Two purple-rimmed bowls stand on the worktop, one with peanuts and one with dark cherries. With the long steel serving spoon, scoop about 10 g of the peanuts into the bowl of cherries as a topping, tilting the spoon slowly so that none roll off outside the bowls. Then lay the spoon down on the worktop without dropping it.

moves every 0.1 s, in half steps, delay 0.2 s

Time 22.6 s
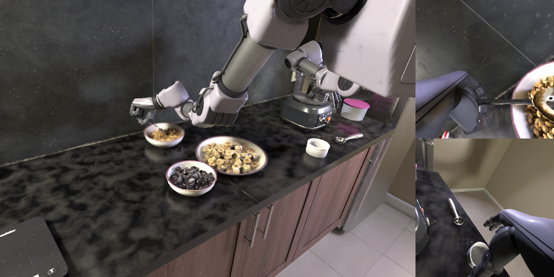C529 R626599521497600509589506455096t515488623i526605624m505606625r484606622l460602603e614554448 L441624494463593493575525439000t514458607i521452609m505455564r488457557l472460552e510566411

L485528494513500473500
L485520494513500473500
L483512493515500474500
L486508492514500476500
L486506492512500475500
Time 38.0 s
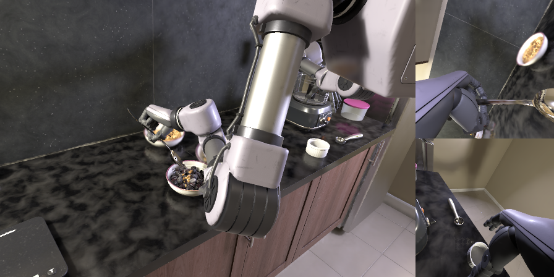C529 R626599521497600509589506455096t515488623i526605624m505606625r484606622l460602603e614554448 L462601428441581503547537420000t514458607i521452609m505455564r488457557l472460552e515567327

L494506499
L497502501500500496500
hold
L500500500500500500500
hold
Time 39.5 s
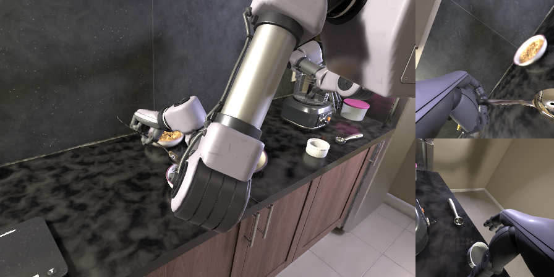C529 R626598521497600509589506455096t515488623i526605624m505606625r484606622l460602603e614554448 L459604427452588504552532421000t514458607i521452609m505455564r488457557l472460552e505563325

hold
hold
hold
hold
hold
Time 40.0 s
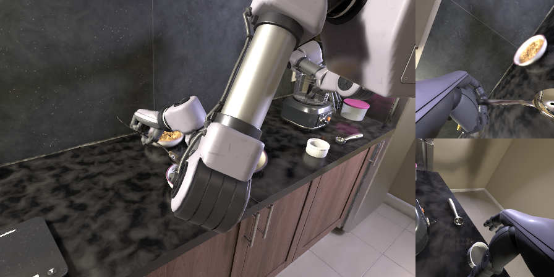C529 R626598521497600509589506455096t515488623i526605624m505606625r484606622l460602603e614554448 L459604427452588504552532421000t514458607i521452609m505455564r488457557l472460552e505563325

hold
hold
hold
hold
hold
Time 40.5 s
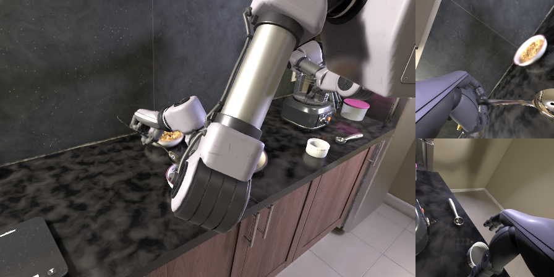C529 R626598521497600509589506455096t515488623i526605624m505606625r484606622l460602603e614554448 L459604427452588504552532421000t514458607i521452609m505455564r488457557l472460552e505563325

hold
hold
hold
hold
hold
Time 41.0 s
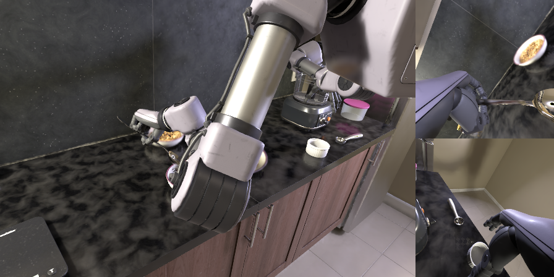C529 R626598521497600509589506455096t515488623i526605624m505606625r484606622l460602603e614554448 L459604427452588504552532421000t514458607i521452609m505455564r488457557l472460552e505563325

hold
hold
hold
hold
hold
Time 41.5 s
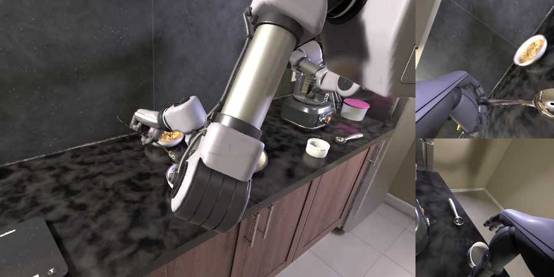C529 R626598521497600509589506455096t515488623i526605624m505606625r484606622l460602603e614554448 L459604427452588504552532421000t514458607i521452609m505455564r488457557l472460552e505563325

hold
hold
hold
hold
hold
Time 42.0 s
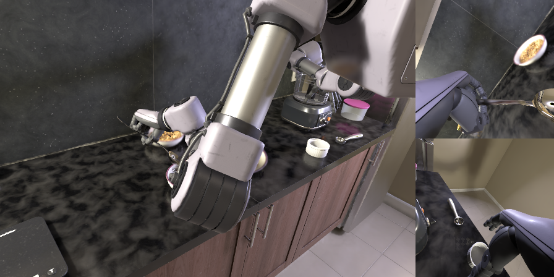C529 R626598521497600509589506455096t515488623i526605624m505606625r484606622l460602603e614554448 L459604427452588504552532421000t514458607i521452609m505455564r488457557l472460552e505563325

hold
L490502497501498494500
L479506492504496486500
L461514487506492478500
L452520484508488470500
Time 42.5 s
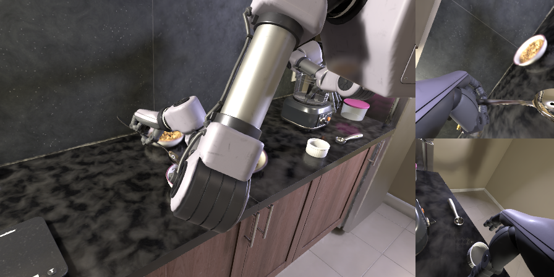C529 R626598521497600509589506455096t515488623i526605624m505606625r484606622l460602603e614554448 L458604427453588504553532421000t514458607i521452609m505455564r488457557l472460552e504562325

L447524481510486467500
L447526481509484468500
L447530481509484473500
L448528482509482477500
L441526478508478482500
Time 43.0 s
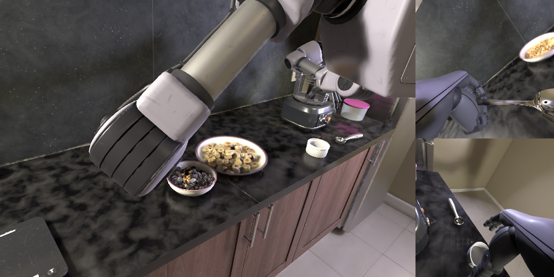C529 R625599521497600509589506455096t515488623i526605624m505606625r484606622l460602603e614554448 L447610422476597507568522430000t514458607i521452609m505455564r488457557l472460552e480544323

L431528476508474482500
L422530476507470483500
L419528476509468484500
L416526477511466485500
L416526477510466487500
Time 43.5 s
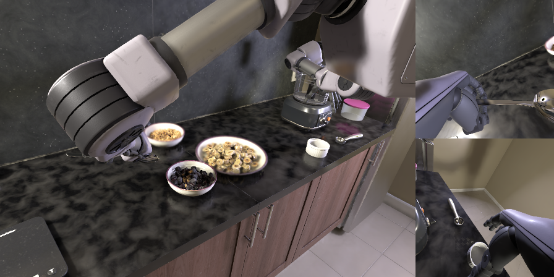C529 R626598521497600509589506455096t515488623i526605624m505606625r484606622l460602603e614554448 L433617417491599511582514445000t514458607i521452609m505455564r488457557l472460552e470535327

L417526480510466490500
L425526482509466492500
L430526485509468492500
L437524489508470493500
L447522492507474495500
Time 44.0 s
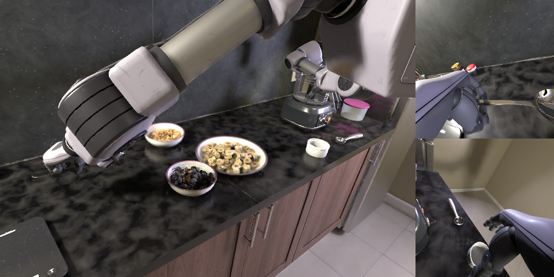C529 R626598521497600509589506455096t515488623i526605624m505606625r484606622l460602603e614554448 L411624412499598519596506474000t514458607i521452609m505455564r488457557l472460552e470541333

L456522496507478495500
L467526497506482497500
L476536498505484499500
L482552499505488499500
L487562499503490499500
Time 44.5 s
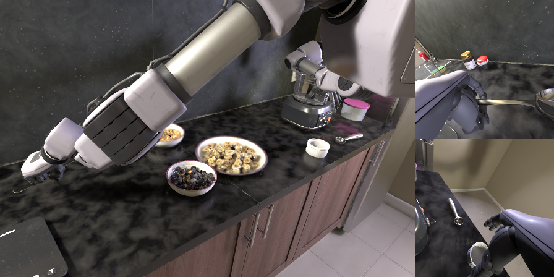C529 R626599521497600509589506455096t515488623i526605624m505606625r484606622l460602603e614554448 L396631410500596527600500499000t514458607i521452609m505455564r488457557l472460552e472550343

L493558500
L497546501502496501500
L498530499
L498522499
L499514502
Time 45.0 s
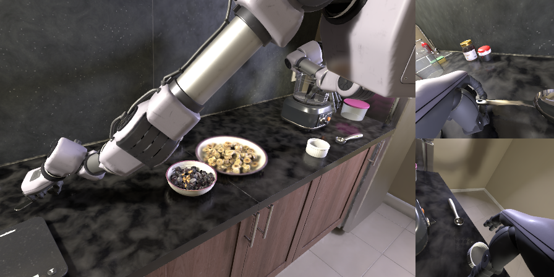C529 R626598521497600509589506455096t515488623i526605624m505606625r484606622l460602603e614554448 L393645410499595530600499507000t514458607i521452609m505455564r488457557l472460552e478560358

L499508502
L500502500
hold
hold
hold
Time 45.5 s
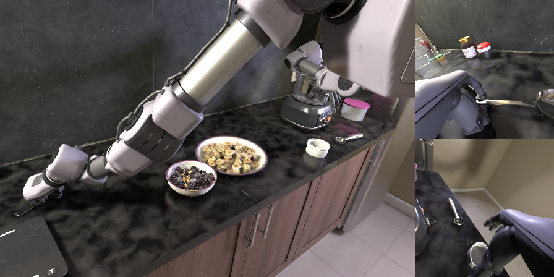C529 R626598521497600509589506455096t515488623i526605624m505606625r484606622l460602603e614554448 L392649410498595530600500507000t514458607i521452609m505455564r488457557l472460552e480561363

Lt504489494
Lt503493496i500506494m500501502r500501501l500501501
Lt502506501i501490500m500501505r500500503l500502503
Lt500519502i502478502m500502508r500501504l501502506
Lt500523501i502476501m500500505r500502508l500502506
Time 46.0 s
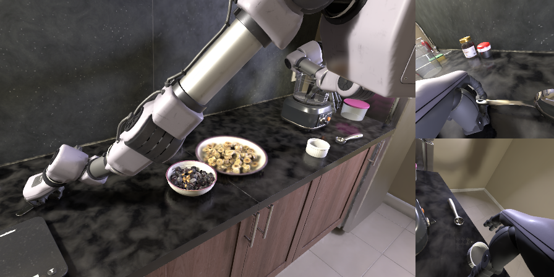C529 R626598521497600509589506455096t515488623i526605624m505606625r484606622l460602603e614554448 L393649409498595530600500507000t514458607i521452609m505456564r488457557l472460552e480561363

Lt501517501i502481500m500500506r500502507
Lt501509500i501492499
Li500498500m500500502
hold
L500494500
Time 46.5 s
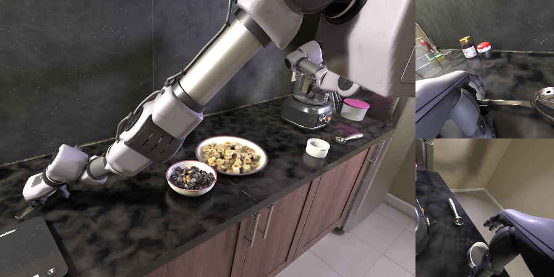C529 R626598521497600509589506455096t515488623i526605624m505606625r484606622l460602603e614554448 L393649409498595530600500507026t515482609i524424609m505457574r489460566l473463559e480561363

L500486500
L498472499
L498462499
L500458500
L502458501
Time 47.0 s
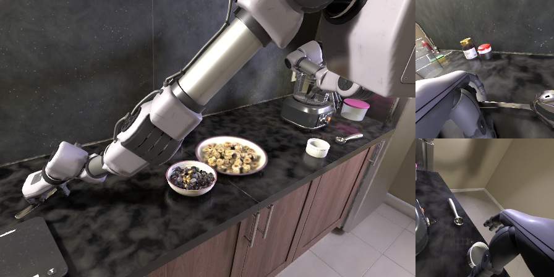C529 R626598521497600509589506455096t515488623i526605624m505606625r484606622l460602603e614554448 L392646409498595530600500507028t515483609i524424609m505457574r489460566l473463559e479560359

L503456502497498505500
L504454500492496514500
L509452501489492524500
L512454500487490530500
L513456501487490534500
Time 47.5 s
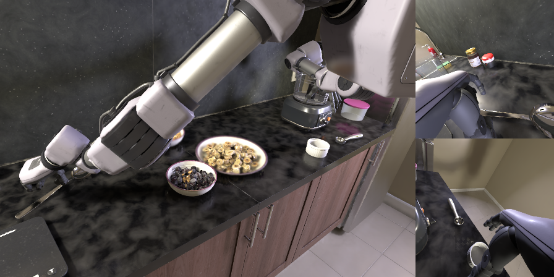C529 R626599521497600509589506455096t515488623i526605624m505606625r484606622l460602603e614554448 L393634409493596527599505509028t515483609i524424609m505457574r489460566l473463559e475554348

L513462501485490533500
L511470502488492528500
L508478502492494521500
L504488500495496513500
L502496501
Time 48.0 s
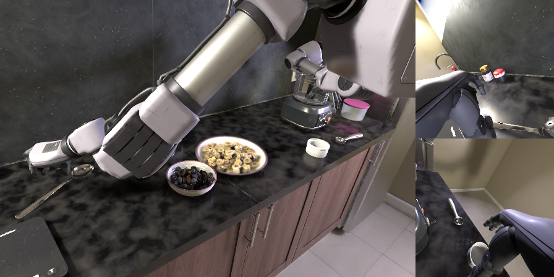C529 R626598521497600509589506455096t515488623i526605624m505606625r484606622l460602603e614554448 L395623409465593514593533515028t515483609i524424609m505457574r489460566l473463559e478555344

hold
hold
hold
hold
hold
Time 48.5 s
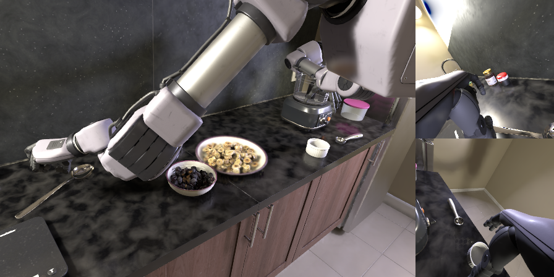C529 R626598521497600509589506455096t515488623i526605624m505606625r484606622l460602603e614554448 L395621409460591512591538516028t515483609i524424609m505457574r489460566l473463559e479557344

hold
hold
hold
hold
hold
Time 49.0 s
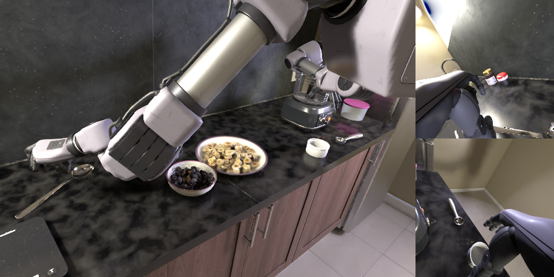C529 R626598521497600509589506455096t515488623i526605624m505606625r484606622l460602603e614554448 L395621409460591512591538516028t515483609i524424609m505457574r489460566l473463559e479557344

hold
hold
hold
hold
hold
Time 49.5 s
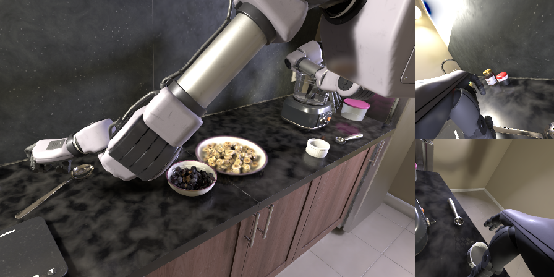C529 R626598521497600509589506455096t515488623i526605624m505606625r484606622l460602603e614554448 L395621409460591512591538516028t515483609i524424609m505457574r489460566l473463559e479557344

hold
hold
hold
hold
hold
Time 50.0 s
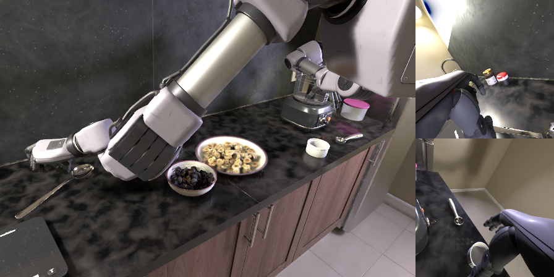C529 R626598521497600509589506455096t515488623i526605624m505606625r484606622l460602603e614554448 L395621409460591512591538516028t515483609i524424609m505457574r489460566l473463559e479557344

done
